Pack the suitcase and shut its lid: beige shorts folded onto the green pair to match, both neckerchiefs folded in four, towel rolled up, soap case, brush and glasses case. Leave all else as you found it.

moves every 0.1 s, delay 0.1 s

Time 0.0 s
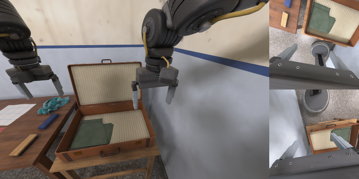C531 R515550309500600500402500479110e576469278 L402555329500600500598500522110e394486265 E488531

hold
E509501
E531505
E563509
E598514
E626518
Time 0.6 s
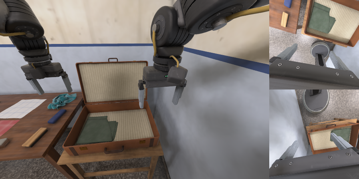C532 R523550307500600500401500488110e581468271 L413555338500600500599500512110e399485275 E494532

E643521
E648522
E640521
E619518
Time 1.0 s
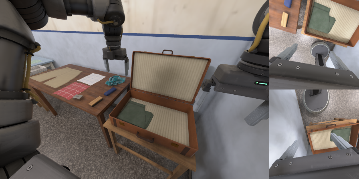C537 R563548283500600500409500542110e593466222 L485553368500600500591500458110e440483322 E525536

E587513
hold
hold
hold
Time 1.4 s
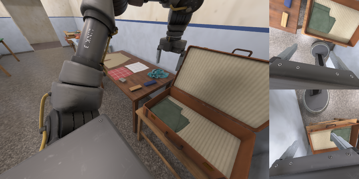C540 R581546253500600500435500576110e582465184 L545551362500600500565500424110e485482339 E550540

hold
hold
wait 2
E496503
E477520
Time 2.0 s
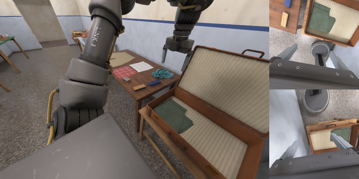C541 R582546251500600500437500578110e581465182 L549551361500600500563500422110e488482339 E552540

E445546
E412573
E392590
E392590
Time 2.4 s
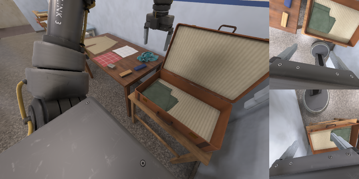C552 R574542272500600500421500561110e589461205 L517547371500600500579500439110e463478336 E538551

E412573
hold
hold
hold
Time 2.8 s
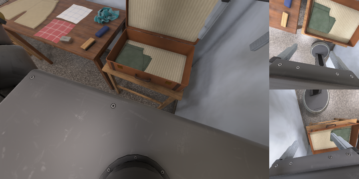C568 R555537300500600500405500530110e593456243 L467542374500600500595500470110e428473323 E518568

hold
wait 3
E503499
E520491
E548477
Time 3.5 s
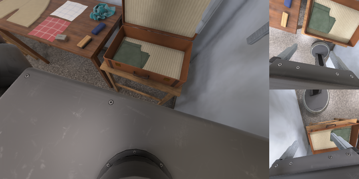C569 R554537301500600500404500529110e592455245 L465542374500600500596500471110e427472322 E517569

E582459
E613443
E637431
E650425
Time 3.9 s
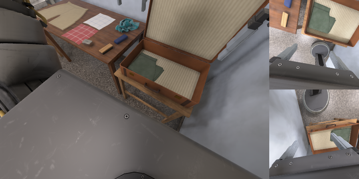C561 R570539281500600500416500554110e591458216 L504544375500600500584500446110e453475336 E533561

E651424
E639430
E616442
E585458
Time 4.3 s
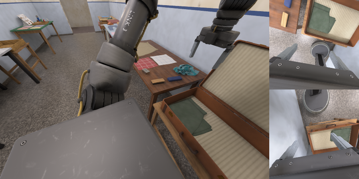C543 R585545226500600500463500593110e564464161 L586550341500600500537500407110e522481338 E569543

hold
hold
hold
hold
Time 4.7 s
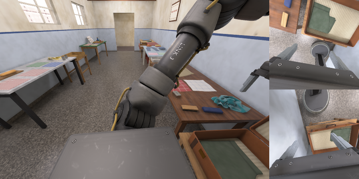C535 R581548200500600500491500600110e542467143 L615553310500600500509500400110e553484326 E585535

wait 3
E498500
E487501
E466502
E439504
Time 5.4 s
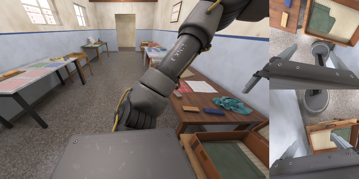C535 R581548200500600500491500600110e543467144 L614553310500600500509500400110e552484326 E585535

E411506
E386507
E363509
E344510
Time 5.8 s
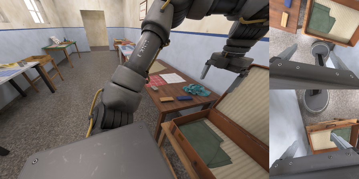C536 R585548227500600500461500592110e566467161 L583553341500600500539500408110e519484337 E567536

E330511
E321512
E319512
E322512
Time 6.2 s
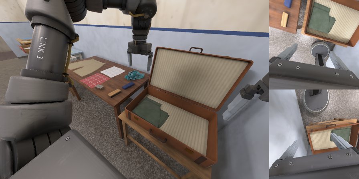C539 R565547281500600500411500546110e592466218 L491552369500600500589500454110e444483325 E528538

E330511
E342511
E359510
E382508
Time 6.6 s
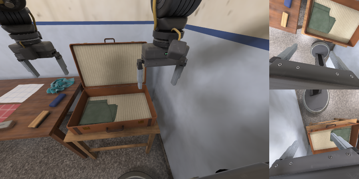C541 R512546312500600500403500475110e574464283 L398551327500600500597500525110e393481263 E486541

E407506
E435504
hold
hold
